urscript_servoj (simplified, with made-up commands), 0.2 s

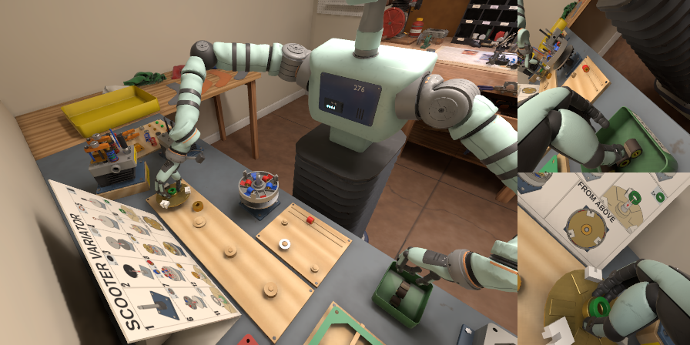R joints 94 68 -110 94 -138 42 -112, 600 -303 36, 2 0 -100, 100 -8 2, 23, tips 12 20 104, 20 55 105, 5 56 105. L joints 11 65 2 107 135 -106 -36, 373 353 54, 0 0 -100, 0 100 0, 16, tips 13 -20 105, 12 -59 105, 6 -37 61. Torso joints 230. Base. Camera 770 292 580, -52 -54 -66, -70 71 -4
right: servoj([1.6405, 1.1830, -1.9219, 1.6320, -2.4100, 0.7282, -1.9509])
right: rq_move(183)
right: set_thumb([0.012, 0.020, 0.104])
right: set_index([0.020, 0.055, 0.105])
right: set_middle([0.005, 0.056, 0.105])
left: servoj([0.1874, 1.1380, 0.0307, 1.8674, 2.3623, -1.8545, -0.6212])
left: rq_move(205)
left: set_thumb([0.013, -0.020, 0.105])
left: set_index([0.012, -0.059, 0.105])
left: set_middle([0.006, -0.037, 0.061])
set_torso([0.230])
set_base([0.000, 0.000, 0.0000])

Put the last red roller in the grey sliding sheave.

right: servoj([1.6418, 1.1834, -1.9222, 1.6322, -2.4076, 0.7286, -1.9530])
right: rq_move(232)
right: set_thumb([0.013, 0.034, 0.101])
right: set_index([0.019, 0.047, 0.103])
right: set_middle([0.005, 0.050, 0.103])
left: servoj([0.2423, 1.1225, -0.0221, 1.9593, 2.3212, -1.8097, -0.5056])
left: rq_move(214)
left: set_thumb([0.013, -0.021, 0.105])
left: set_index([0.012, -0.058, 0.105])
left: set_middle([0.006, -0.037, 0.062])
set_base([0.000, 0.000, 0.0001])
